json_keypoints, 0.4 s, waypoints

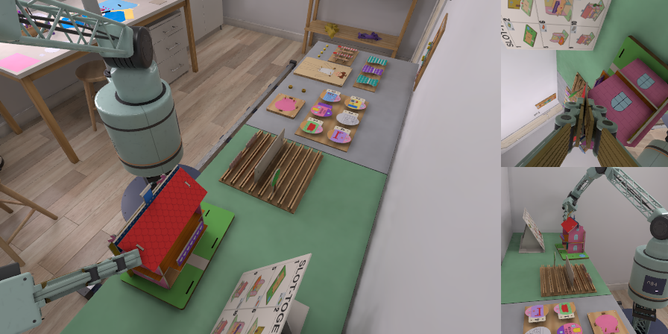R -202 -731 223, 88 16 -44, -45 54 -71, 3. Base. Camera -133 -1080 790, 37 57 -73, 85 -52 2
{"arm": {"points": [-308.3, -749.6, 275.6, -197.1, -737.0, 230.7, -207.4, -724.6, 214.4]}, "base": [0.0, 0.0, 0.000]}

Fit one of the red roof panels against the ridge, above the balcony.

{"arm": {"points": [-310.3, -746.3, 273.4, -199.4, -734.8, 228.0, -208.2, -723.8, 213.8]}, "base": [0.1, 0.1, 0.000]}
